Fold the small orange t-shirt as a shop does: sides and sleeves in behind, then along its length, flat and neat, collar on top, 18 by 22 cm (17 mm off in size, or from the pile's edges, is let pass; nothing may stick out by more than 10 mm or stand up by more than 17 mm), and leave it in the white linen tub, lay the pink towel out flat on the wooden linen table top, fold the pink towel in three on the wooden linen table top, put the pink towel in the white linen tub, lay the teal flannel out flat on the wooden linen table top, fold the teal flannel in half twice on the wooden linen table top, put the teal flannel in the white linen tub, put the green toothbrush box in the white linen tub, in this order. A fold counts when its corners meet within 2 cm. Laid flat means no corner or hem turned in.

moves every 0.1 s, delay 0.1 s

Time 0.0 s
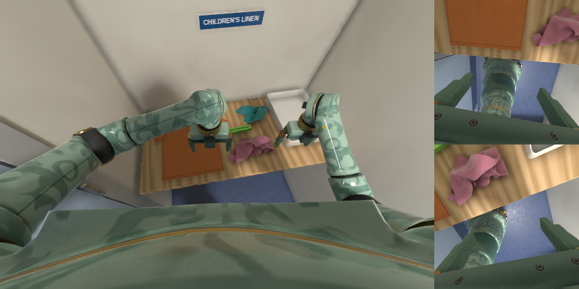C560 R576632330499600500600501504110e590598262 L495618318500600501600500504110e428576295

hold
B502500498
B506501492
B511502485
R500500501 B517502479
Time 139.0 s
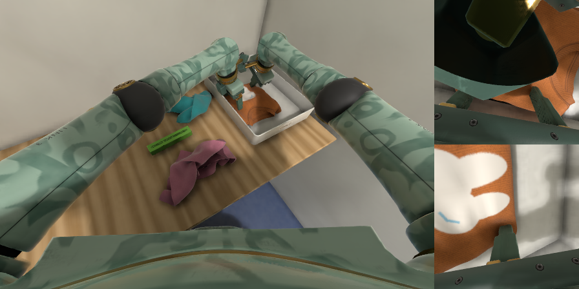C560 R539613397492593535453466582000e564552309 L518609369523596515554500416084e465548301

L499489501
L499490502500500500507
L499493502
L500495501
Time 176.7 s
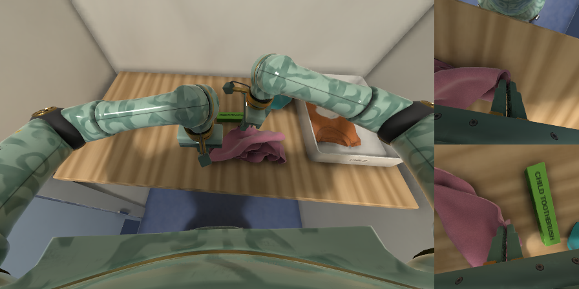C560 R523603330484599505508496600004e597556298 L490604307501600503400501501004e420561297

R498484500504500501500 L489486504500486498500e487489500
R498483500504499501500 L488484506501486498500e486487500
R497482500504499502500 L487483508501485498500
R496481500504500502500 L487482509500485498500
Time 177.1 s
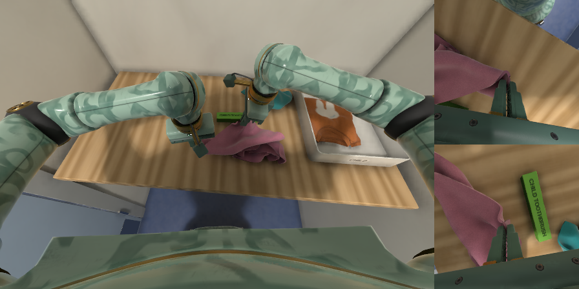C560 R522596330482598511507491599004e599553299 L485598309504600505402504481004e414557297

R496480499504500502500 L487481511500484498500
R496480499504500502500 L487481511500484497500
R495479499504500502500 L487480512501484497500
R495479500504499502500 L486479512501483498500
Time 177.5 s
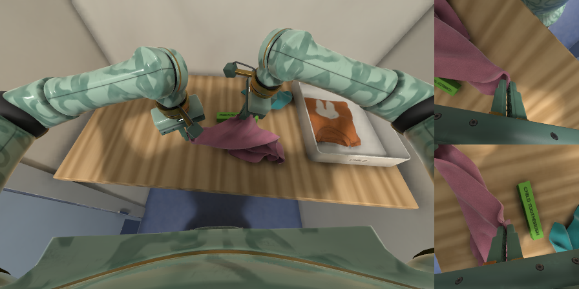C560 R520588330479596516508485599004e599550300 L479590314506600507410509458004e407550296

R495478500504499502500 L486479512500483498500
R495478501504500502500 L487479512500484497500
R494478501505500502500 L488478513502485495500
R494479501505499501500 L488478512503485494500
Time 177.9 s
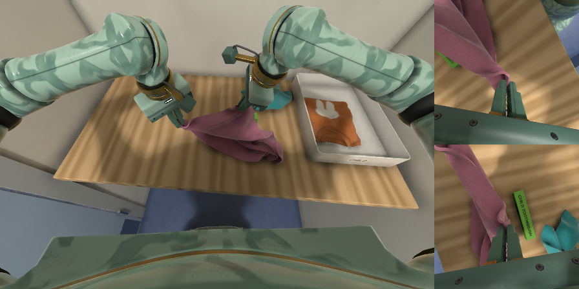C560 R518578330476595522508479598004e599545301 L474581319509599509423513438004e402542295

R494478501505499501500e496492504 L489478511503485493500
R494478502505500501500 L490478512504486492500
R494479502506500501500 L491479512504487492500
R493480502506499501500 L491479512503487493500e489497492
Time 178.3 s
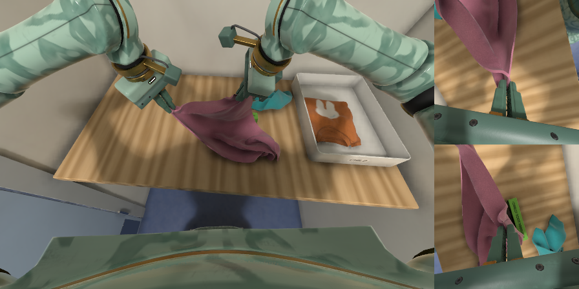C560 R515569331474592529508472596004e598540303 L469571324517597517440524424004e395538291

R493481502505499502500 L491479511503488493500
R494481502504500501500 L492480510503489493500
R494482502504500501500 L493481510503489494500
R493483502504499501500 L492481510503489494500
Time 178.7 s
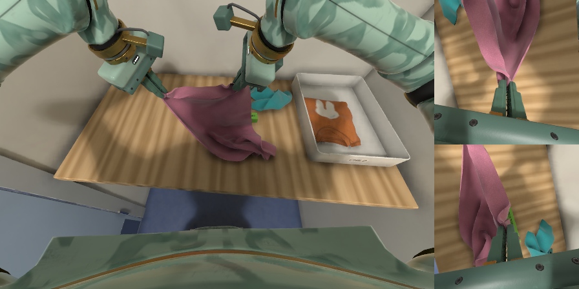C560 R512561332473590535507466594004e596536304 L465563329523594525457533416004e391536288

R493484502504499501500 L493482509503490494500
R494485502504500501500 L494484508503491495500
R495486502504500501500 L494485508502492496500
R495487501503500501500 L495485508502493496500
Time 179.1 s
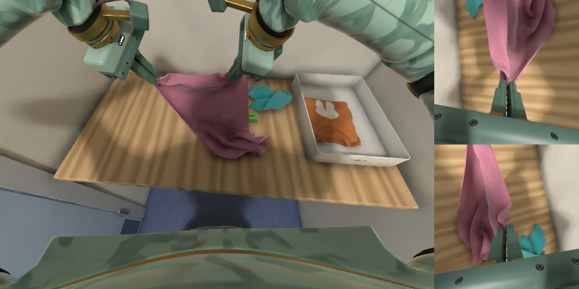C560 R510555333471587540507461592004e594532305 L462556333527591532472539412004e388534286

R495487501503500501500 L495486507502493496500
R496488501503499500500 L495487506502493496500
R496489502503499500500 L495488506502494496500
R496490502 L496489505502494497500
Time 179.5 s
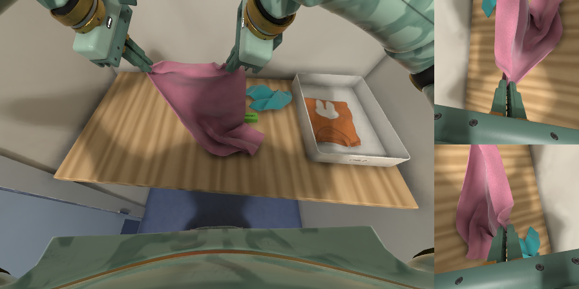C560 R508549334470585543507457590004e592529306 L460550336528588537484543411004e387532285

R496490501502500501500 L496489505502494497500
R497490500502500501500 L497489505501495497500
R498494500502500500500 L498493503501497498500
hold
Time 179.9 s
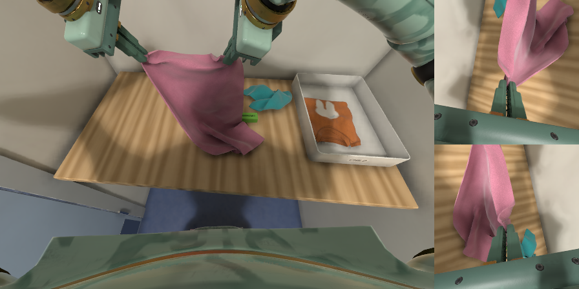C560 R506545335469584545507455589004e591526307 L459545339529586541493545411004e386530284

hold
hold
hold
hold
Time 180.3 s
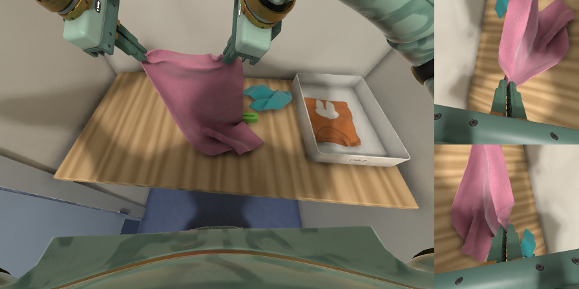C560 R506546335469584545507454589004e590526307 L458545339529586542493546411004e386530284

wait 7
R500496499 L500496499
R500489499e503483496 L500490499e500489497
R500482498e505471492 L500483498e500480494
R500476497e505465490 L500477497e500474493
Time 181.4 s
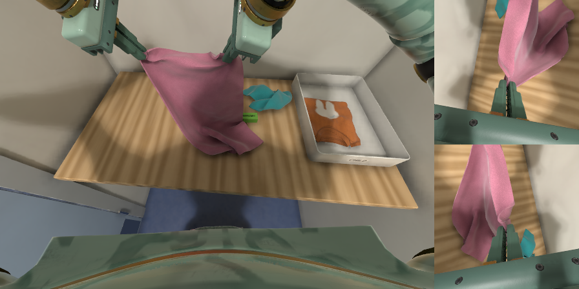C560 R506545335469584545507454589004e591524306 L458545339529586542493545411004e386529284

R500474498e503465490 L500474498e501472494
R500473500e502467491 L500473500e502472494
R501475500e502470491 L500475500e502474494
R501477499501500500500e502473492 L500477499501500500500e501476494
